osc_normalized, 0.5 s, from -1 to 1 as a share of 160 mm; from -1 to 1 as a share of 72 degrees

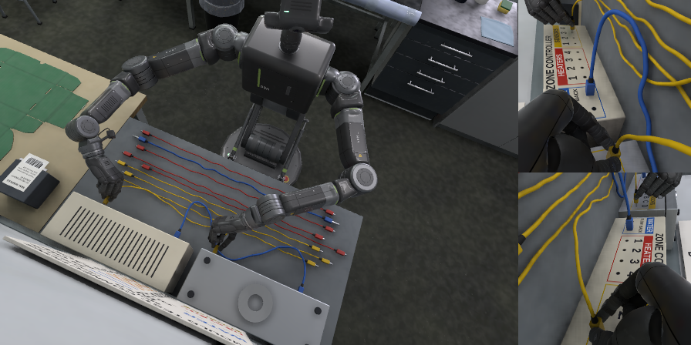R 696 -339 58, 70 3 -71, 0 100 4, 0, tips 15 36 124, 16 58 126, 7 45 62, -10 43 56, -22 42 51. L 692 49 59, 72 -1 -69, -2 100 -3, 1, tips 15 -34 125, 17 -57 126, 7 -44 67, -10 -42 59, -21 -41 53. Base. Camera 819 133 951, -42 -6 -90, -39 91 12

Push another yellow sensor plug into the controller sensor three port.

[0.044, -0.009, -0.004, 0.000, 0.000, 0.000, 0.99, 0.016, 0.119, -0.072, 0.032, -0.123, -0.075, 0.000, -0.006, 0.007, 0.000, 0.000, 0.000, -0.002, 0.000, 0.007, 0.052, 0.009, -0.003, -0.004, -0.005, -0.008, 1.00, 0.009, -0.084, -0.037, 0.016, 0.083, -0.037, 0.000, -0.006, -0.011, -0.006, -0.007, -0.013, -0.002, -0.006, -0.013, 0.000, 0.000, 0.000]
